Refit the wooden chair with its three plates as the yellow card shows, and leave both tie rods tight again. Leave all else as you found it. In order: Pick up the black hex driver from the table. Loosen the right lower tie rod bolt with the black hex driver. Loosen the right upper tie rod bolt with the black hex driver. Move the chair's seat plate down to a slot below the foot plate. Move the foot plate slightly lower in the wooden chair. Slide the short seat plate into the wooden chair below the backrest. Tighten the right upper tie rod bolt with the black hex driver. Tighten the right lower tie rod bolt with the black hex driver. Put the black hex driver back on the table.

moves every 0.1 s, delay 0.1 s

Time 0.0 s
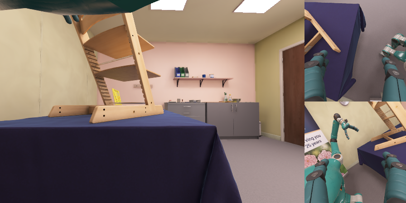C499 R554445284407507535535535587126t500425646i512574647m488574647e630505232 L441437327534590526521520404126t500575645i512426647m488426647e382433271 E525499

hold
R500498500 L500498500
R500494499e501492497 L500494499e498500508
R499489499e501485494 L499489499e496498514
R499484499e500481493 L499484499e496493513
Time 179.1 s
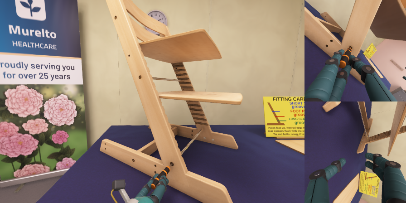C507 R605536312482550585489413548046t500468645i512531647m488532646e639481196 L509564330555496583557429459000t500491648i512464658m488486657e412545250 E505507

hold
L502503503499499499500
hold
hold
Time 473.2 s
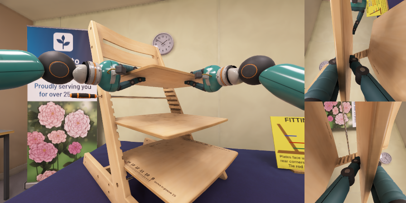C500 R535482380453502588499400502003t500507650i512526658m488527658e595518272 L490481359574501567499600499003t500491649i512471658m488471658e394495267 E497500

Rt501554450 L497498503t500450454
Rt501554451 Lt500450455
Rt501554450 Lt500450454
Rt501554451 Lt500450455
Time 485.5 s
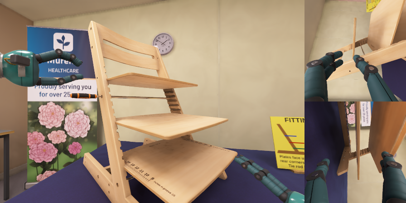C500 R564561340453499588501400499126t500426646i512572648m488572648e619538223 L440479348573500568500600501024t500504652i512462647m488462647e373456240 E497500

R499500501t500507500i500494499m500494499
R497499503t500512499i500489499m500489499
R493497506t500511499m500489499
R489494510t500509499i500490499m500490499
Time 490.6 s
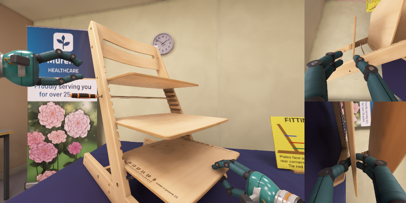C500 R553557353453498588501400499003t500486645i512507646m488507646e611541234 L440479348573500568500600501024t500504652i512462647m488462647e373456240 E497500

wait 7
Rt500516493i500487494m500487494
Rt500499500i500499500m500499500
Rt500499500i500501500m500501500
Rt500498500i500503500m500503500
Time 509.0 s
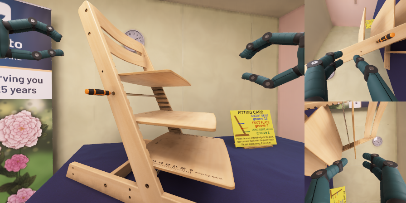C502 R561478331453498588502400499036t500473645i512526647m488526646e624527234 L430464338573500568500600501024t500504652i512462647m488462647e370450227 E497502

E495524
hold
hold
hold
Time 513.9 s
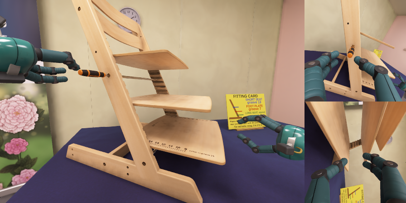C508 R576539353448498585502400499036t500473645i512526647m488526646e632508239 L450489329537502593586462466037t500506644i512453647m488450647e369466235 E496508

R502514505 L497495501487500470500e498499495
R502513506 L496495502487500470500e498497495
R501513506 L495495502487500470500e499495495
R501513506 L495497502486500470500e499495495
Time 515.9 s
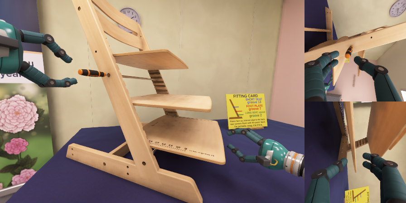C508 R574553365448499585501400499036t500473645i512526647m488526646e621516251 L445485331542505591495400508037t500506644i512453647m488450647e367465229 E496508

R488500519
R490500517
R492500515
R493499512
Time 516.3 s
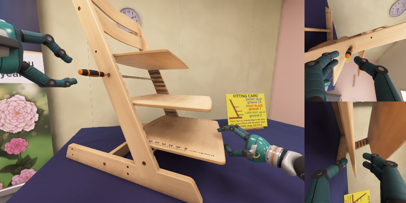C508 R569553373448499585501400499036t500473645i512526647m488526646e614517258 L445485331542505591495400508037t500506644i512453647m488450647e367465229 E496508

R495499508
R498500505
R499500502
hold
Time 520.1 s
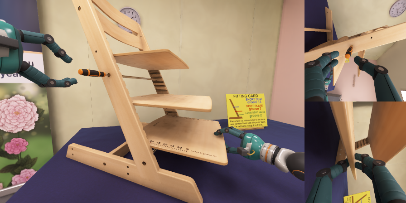C508 R568553376448499585502400499004t500484644i512504646m488504645e611517261 L445485331542505591495400508037t500506644i512453647m488450647e367465229 E496508

hold
hold
hold
hold
hold
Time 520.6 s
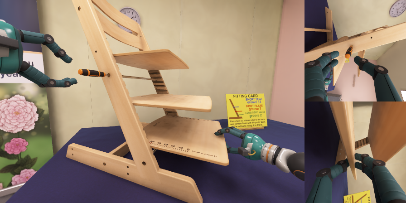C508 R569553375448499585502400499004t500484644i512504646m488504645e611517261 L445485331542505591495400508037t500506644i512453647m488450647e367465229 E496508

hold
hold
R501500500
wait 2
Rt500523489i500480489m500485492
Rt500508497i500493497m500495498
Rt500499500i500501500m500501500
Rt500498500i500502500m500502500
Rt500497500i500503500m500503500
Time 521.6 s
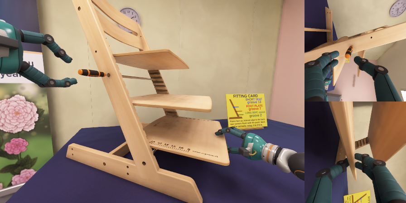C508 R569553375448499585501400499007t500482644i512505647m488506645e612517261 L445485331542505591495400508037t500506644i512453647m488450647e367465229 E496508

Rt500497500i500504500m500504500
Rt500486501i500520500m500518501
Rt500488501
Rt500493501i500515500m500515501
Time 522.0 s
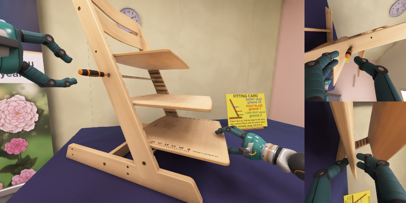C508 R569553375448499585501400499024t500474645i512515647m488515646e612517261 L445485331542505591495400508037t500506644i512453647m488450647e367465229 E496508

Rt500501500
Rt500504500
hold
Rm500501500
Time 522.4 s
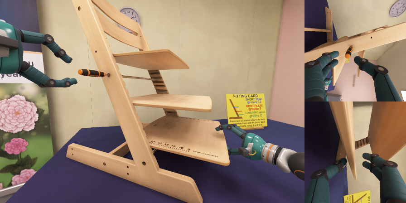C508 R569553375448499585501400499036t500472645i512525647m488525646e612517261 L445485331542505591495400508037t500506644i512453647m488450647e367465229 E496508

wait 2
R502500496
R505500491
R509500484
R513500478e518495482
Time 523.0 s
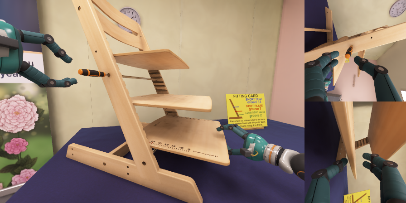C508 R570553374448499585501400500036t500473645i512526647m488526646e613517260 L445485331542505591495400508037t500506644i512453647m488450647e367465229 E496508

R515496475
R514490474
R510480479
R505467486
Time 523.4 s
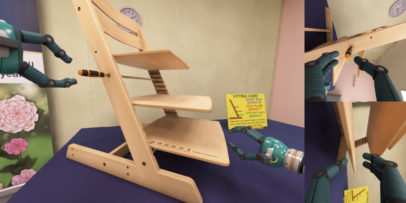C508 R576552363448499585501400500036t500473645i512526647m488526646e622514250 L445485331542505591495400508037t500506644i512453647m488450647e367465229 E496508

R500455492
R497447496
R494442499
R493442500
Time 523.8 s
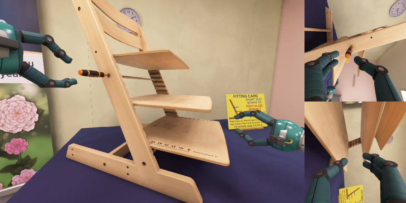C508 R577533359448499585501400500036t500473645i512526647m488526646e631505244 L445485331542505591495400508037t500506644i512453647m488450647e367465229 E496508

R492442501e508477497
R490442502e505480500
R488443504e502486502
R486445506
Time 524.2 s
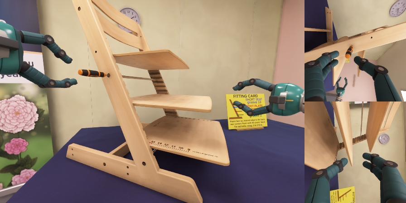C508 R574507360448499585501400500036t500473645i512526647m488526646e634495242 L445485331542505591495400508037t500506644i512453647m488450647e367465229 E496508

R481453509
R476460512
R470469516
R465477519
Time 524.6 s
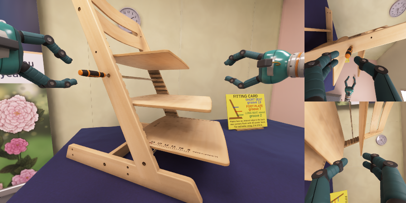C508 R566486363448499585501400500036t500473645i512526647m488526646e631497248 L445485331542505591495400508037t500506644i512453647m488450647e367465229 E496508

R461483521
R460486521
R463489520
R468490517
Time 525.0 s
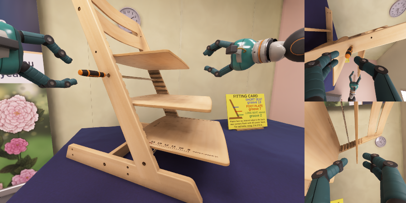C508 R549478372448499585501400499036t500473645i512526647m488526646e617504263 L445485331541505591495400508037t500506644i512453647m488450647e367465229 E496508

R478493511
R486496507
R494498503
R498499501
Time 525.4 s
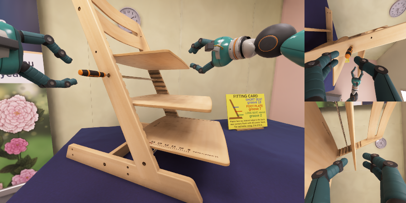C508 R538475378448499585501400499036t500473645i512526647m488526646e608505271 L445485331542505591495400508037t500506644i512453647m488450647e367465229 E496508

hold
hold
R499500503 L501500502
R497500506 L502499504
R494500511 L503498507499500500500e505492508
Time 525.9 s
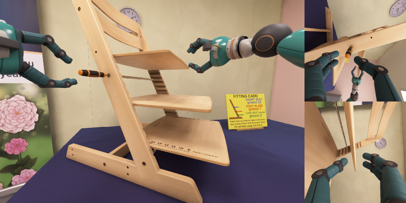C508 R538474378448499585501400499036t500473645i512526647m488526646e607505272 L446485331542505591495400508037t500506644i512453647m488450647e367465229 E496508

R492500515 L505498510e506489511
R490500518 L507498513e508493515
R489500520 L508501516e509495517
R489498519 L508500516
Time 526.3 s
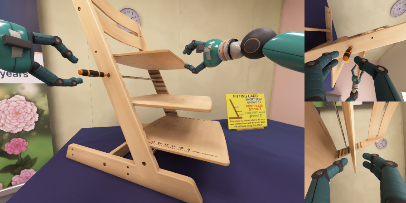C508 R534474384448499585501400499036t500473645i512526647m488526646e602503276 L448484336541506591495401509037t500506644i512453647m488450647e369462234 E496508

R490500516 L507501515
R492502513 L505503512
R494499510 L504501509
R496499507 L503501505
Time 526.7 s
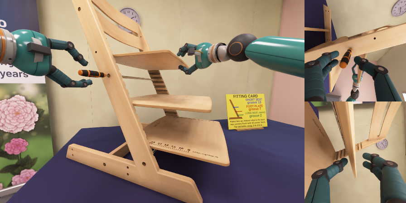C508 R530474392448499585501400499036t500473645i512526647m488526646e596499280 L451485342542506591495401509037t500506644i512453647m488450647e373463240 E496508

R498500504 L502501503e503496504
hold
R500500501
hold
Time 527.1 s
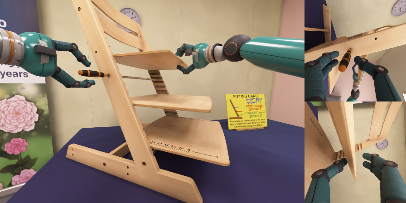C508 R528474394448499585501400499036t500473645i512526647m488526646e594498282 L451485344542506591495401509037t500506644i512453647m488450647e374462242 E496508

hold
Rt500504500i500496500m500496500
Rt500505500i500495500m500495500
Ri500495500
Rt500505500i500495500m500495500
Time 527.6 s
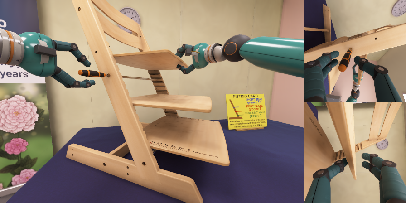C508 R528474394448499585501400499029t500477645i512522647m488523646e594498282 L451485344542506591495401509037t500506644i512453647m488450647e374462242 E496508

Rt500505500i500495500m500495500
Ri500495500
Rt500502500i500495500m500495500
Rt500499500i500495500m500495500
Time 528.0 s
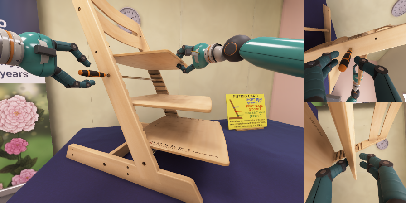C508 R528474394448499585501400499020t500481646i512517647m488518646e594498282 L451485344542506591495401509037t500506644i512453647m488450647e374462242 E496508

Ri500495500m500495500 L500500500
Ri500495500m500495500
Ri500495500m500495500
Ri500495500m500495500
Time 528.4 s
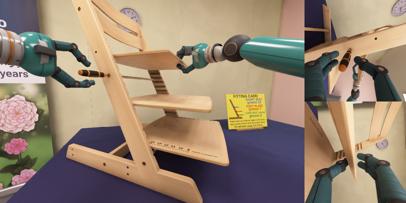C508 R528474394448499585501400499015t500479646i512512647m488512647e594498282 L451485344542506591495401509037t500506644i512453647m488450647e374462242 E496508

Ri500495500m500495500
Ri500495500m500495500
Rt500501500i500498500m500498500
Rt500510497i500494497m500494497
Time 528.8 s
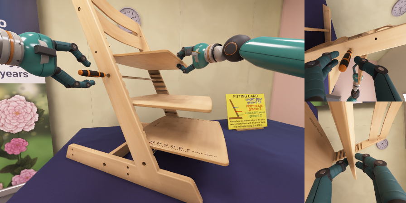C508 R528474394448499585501400499010t500479646i512506647m488507647e594498282 L451485344542506591495401509037t500506644i512453647m488450647e374462242 E496508

Rt500522491i500485492m500486493
Rt500532483i500477486m500478487
Rt500532482i500476486m500477487
Ri500476486
Rm500477487
Ri500476486
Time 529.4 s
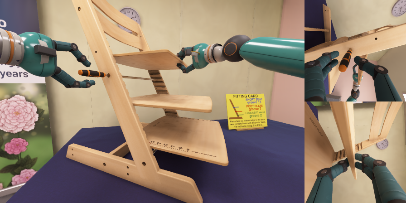C508 R528474394448499585501400499004t500484645i512504646m488504645e594498282 L451485344542506591495401509037t500506644i512453647m488450647e374462242 E496508

hold
hold
hold
hold
R501499499
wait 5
R499499500
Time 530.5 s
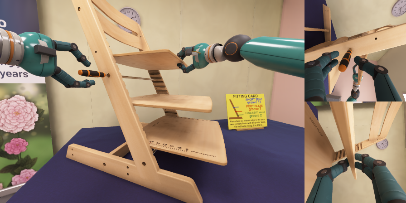C508 R529474394448499585501400499003t500484645i512504646m488504645e594498282 L451485344541506591495401509037t500506644i512453647m488450647e374462242 E496508

R498499500
R497499501500500501500
R496500502
R495500502500500500500
R494499502
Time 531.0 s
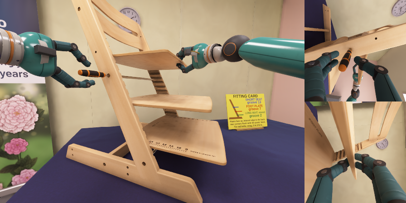C508 R528474394448498585502400499003t500484645i512504646m488504645e593498282 L451485344542506591495401509037t500506644i512453647m488450647e374462242 E496508

R493499502
R493500503
R494500503
R496500502
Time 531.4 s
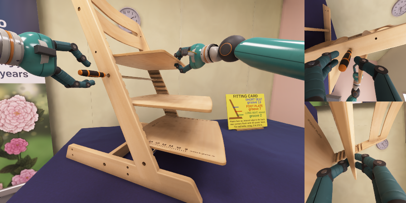C508 R525474395448499585501400499003t500484645i512504646m488504645e591498283 L451485344541506591495401509037t500506644i512453647m488450647e374462242 E496508

R496500501
hold
hold
hold
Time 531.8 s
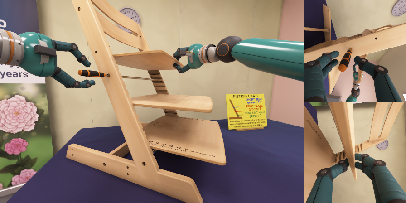C508 R524474396448499585501400499003t500484645i512504646m488504645e590498284 L451485344542506591495401509037t500506644i512453647m488450647e374462242 E496508

hold
hold
hold
R499500501
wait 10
Lt500498500i500501501m500502501
Lt500479498i500524508m500525509
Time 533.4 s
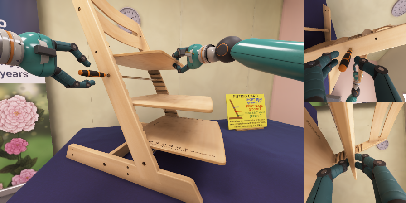C508 R524474396448499585501400499003t500484645i512504646m488504645e590498284 L451485344542506591495401509037t500506644i512453647m488450647e374462242 E496508

Lt500461491i500538508m500540509
Lt500459486
Lt500466483i500524501m500529500
Lt500465477i500519499m500533498
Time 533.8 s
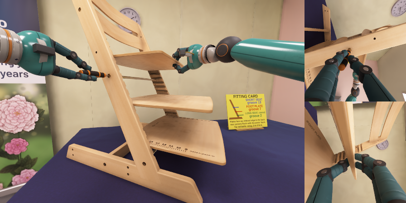C508 R524474396448499585501400499003t500484645i512504646m488504645e590498284 L451485344541505591495400508006t500490649i512474657m488459657e374462242 E496508

Lt500467478i500516498m500537497
L502504502498500500500t500467477i500513498m500542496
Lt500464474i500516497m500547495
Lt500462472i500516496
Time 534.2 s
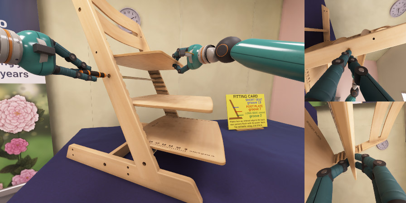C508 R524474396448499585501400499003t500484645i512504646m488504645e590498284 L451484343541504591494400507001t500488648i512483657m488457657e374462242 E496508

Lt500461470i500517496m500553492
R502500501 L502505503i500517496m500557490
Lt500460468m500561488
R503500500 Lt500460467
Lt500459465m500566484
Lm500568483
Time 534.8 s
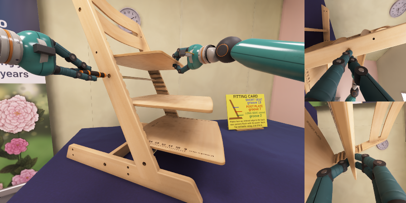C508 R524474396448499585501400499003t500484645i512504646m488504645e590498284 L451484343541504591494400507000t500488648i512485657m488459657e374462242 E496508

Lt500458463i500516496m500565484
Li500516496m500568481
R502500501 Lt500457461i500516496
Lt500457460i500516496m500566482
Lt500456458i500516496m500569479
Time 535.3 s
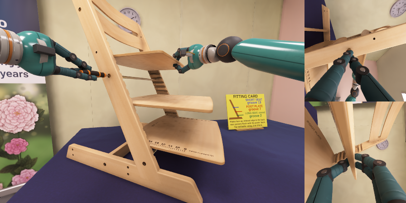C508 R525474396448499585501400499003t500484645i512504646m488504645e590498284 L451485343541504591494400507000t500489649i512487657m488461657e374462242 E496508

L501502502
L500501501t500456457m500568480
L501500502499501501500t500455456
L502500504500501503500t500456456m500570478
L502500504499500501500m500568480
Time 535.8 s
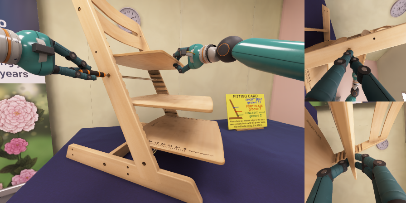C508 R525474396448499585501400499003t500484645i512504646m488504645e590498284 L451484343541504591494400507000t500489648i512487657m488461657e374462242 E496508

L501501505497500497500m500570478
Lt500457455m500568480e502495502
L501501504499500500500m500570478
Lm500568480
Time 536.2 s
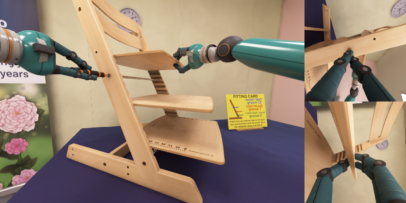C508 R525474396448499585501400499003t500484645i512504646m488504645e591498284 L451484344541505591493401509000t500489648i512487657m488461657e374461242 E496508

L502500504499500501500t500458456m500570478
Lt500458457i500515496m500568480
Lt500456455i500514497m500570478
Lt500458458m500568480
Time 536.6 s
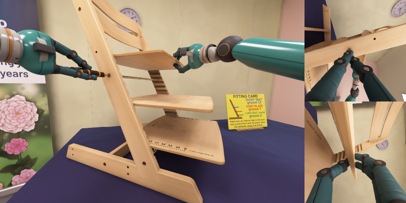C508 R525474396448499585501400499003t500484645i512504646m488504645e590498284 L451484344541506591494401509000t500490648i512488656m488461657e374460242 E496508

L503501503502500505500i500513497m500569478
L505501502504500511500t500457457i500514497m500568480e505492505
L505501502506500514500t500458458m500569478e506490505
L505502502506501516500t500458459i500512497m500568480
L505502502506500516500i500507498m500569478
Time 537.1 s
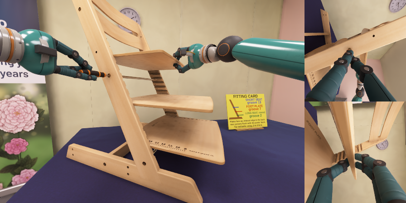C508 R525474396448499585501400499003t500484645i512504646m488504645e590498284 L452485343540505591506400503000t500490648i512488656m488462657e375458243 E496508

L504502503507500516500t500462465i500501500m500567480
L503502503505500512500t500462464i500498500m500569478
L502502504502500506500t500461464i500499500m500567479
L501501504i500498500m500569478
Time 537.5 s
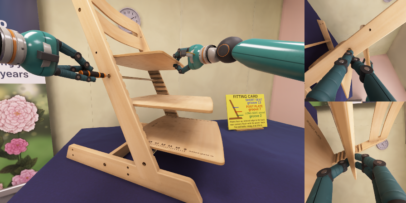C508 R525474396448499585501400499003t500484645i512504646m488504645e590498284 L453485343539505592527404494000t500490648i512487657m488462657e377456244 E496508

Lt500461464i500499500m500567479
Lt500462465i500501500m500568478
L502502504502500504500t500463466m500567479
L503503503504500511500t500463467m500568478
